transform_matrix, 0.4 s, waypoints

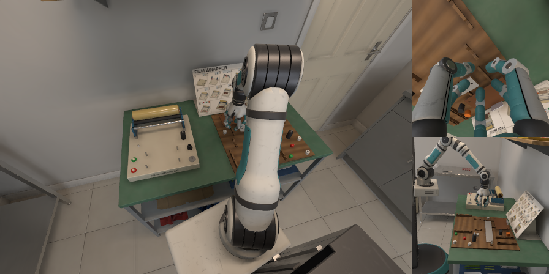R 514 -274 147, -1 1 -100, 96 -28 -1, 42, tips 0 -29 147, 28 -9 147, 17 23 147, -17 23 146, -27 -9 146. Base. Camera 10 151 819, 57 -29 -77, -45 -89 0
matrix: 0.282 0.959 -0.007 0.514 0.959 -0.282 0.008 -0.274 0.006 -0.009 -1.000 0.147; gripper: 0.042; thumb: 0.000 -0.029 0.147; index: 0.028 -0.009 0.147; middle: 0.017 0.023 0.147; ring: -0.017 0.023 0.146; little: -0.027 -0.009 0.146
base: 0.000 0.000 0.000

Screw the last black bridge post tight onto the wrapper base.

matrix: -0.152 0.988 -0.005 0.469 0.988 0.152 0.010 -0.378 0.010 -0.004 -1.000 0.146
